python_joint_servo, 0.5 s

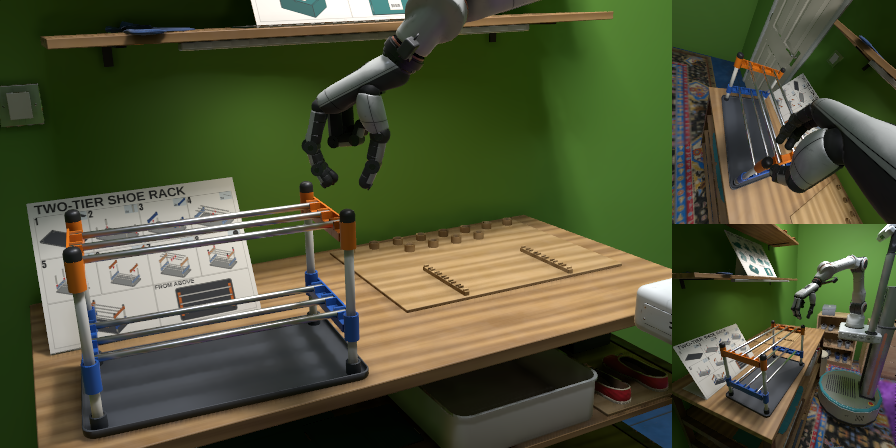R joints -64 16 88 -29 46 16, 383 606 355, 2 4 -100, 70 71 4, 40, tips 21 36 176, 34 97 178, 9 97 177, -14 58 93, -30 55 85. Torso joints 544. Base. Camera -603 1044 602, 88 -37 -29, -40 -92 -4
arm.servo_j([-1.111, 0.271, 1.538, -0.508, 0.805, 0.279])
arm.gripper.move(0.040)
arm.move_thumb(0.021, 0.036, 0.176)
arm.move_index(0.034, 0.097, 0.178)
arm.move_middle(0.009, 0.097, 0.177)
arm.move_ring(-0.014, 0.058, 0.093)
arm.move_little(-0.030, 0.055, 0.085)
torso.move(0.544)
base.move(0.000, 0.000, 0.000)

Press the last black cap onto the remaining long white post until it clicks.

arm.servo_j([-1.111, 0.269, 1.523, -0.508, 0.826, 0.265])
arm.move_little(-0.029, 0.056, 0.085)
